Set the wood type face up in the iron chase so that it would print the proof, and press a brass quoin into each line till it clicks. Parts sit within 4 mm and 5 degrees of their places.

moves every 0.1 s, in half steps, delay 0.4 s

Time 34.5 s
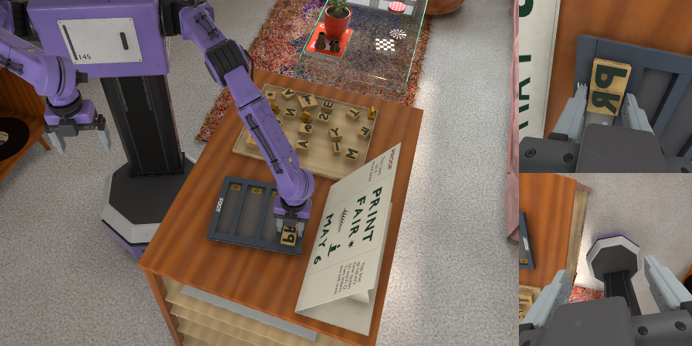C552 R401706431500600500400500493094e331642476 L526780420500600500402500520046e484675474

L556486610500430502500e517452527
L567494630500416502500e522458530
L574498643502408500500
L575500647502406500500
L575500647502404500500
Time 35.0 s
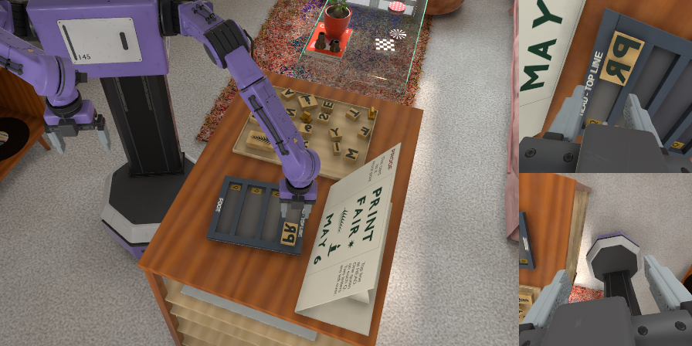C552 R401706431500600500400500493094e331642476 L532771431500600499400500496052e486663479

L575500647500404500500
L575500647500406500500
L572500645500408500500e546500538
L568500638500412500500e543508535
L561500623500420500500
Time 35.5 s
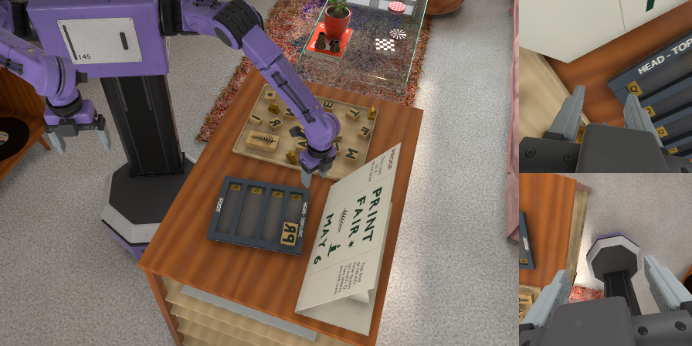C552 R401706431500600500400500493094e331642476 L548770462500600500427500432052e494657487

L548500597502436500500
L535500570502454500500
L520500538
L508500517500490500500
hold
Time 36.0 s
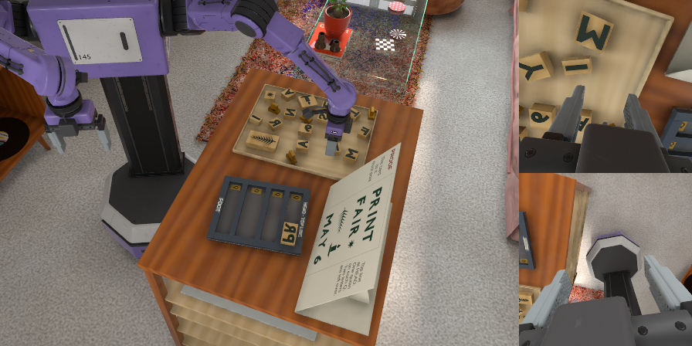C552 R401706431500600500400500493094e331642476 L563770492500600499485499401052e503658495

hold
hold
L501528494
L499554488
L499568488500498500500
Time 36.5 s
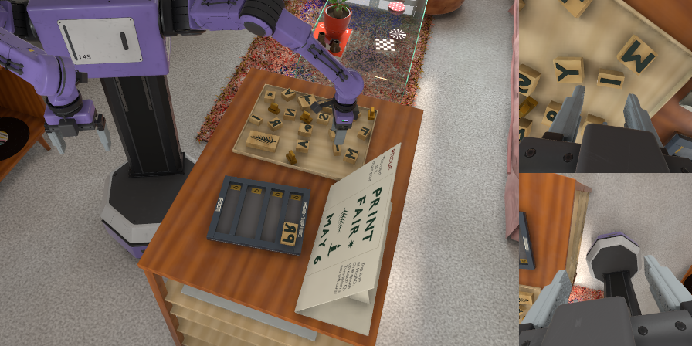C552 R401706431500600500400500493094e331642476 L567770499500600500501500400052e505658497

L501560494
L500540498
L500522500
hold
L500502500500500500460
